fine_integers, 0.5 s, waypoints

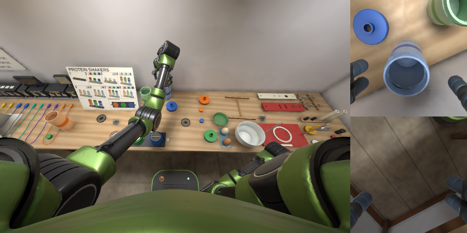R 190 -521 -17, 0 0 -100, 48 88 0, 88, tips 0 -53 145, 12 52 147, -12 52 147. L 702 82 184, 0 0 -100, 55 84 0, 95, tips 0 57 146, 12 -55 147, -12 -56 147. Base. Camera 101 -2 739, 50 0 -86, 0 -100 0
19029,-52055,-1698,7849,30414,39,8770,0,-5282,14527,1152,5222,14681,-1151,5173,14671,70196,8162,18398,8979,30090,61,9512,0,5680,14577,1152,-5529,14684,-1152,-5554,14687,0,0,0

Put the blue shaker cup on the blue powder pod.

19035,-52045,-1697,7850,30415,27,8855,0,-5284,14521,1151,5298,14670,-1151,5207,14669,71823,7199,15463,8979,30136,-93,9508,0,5663,14546,1151,-5565,14680,-1152,-5551,14675,-3,-1,1
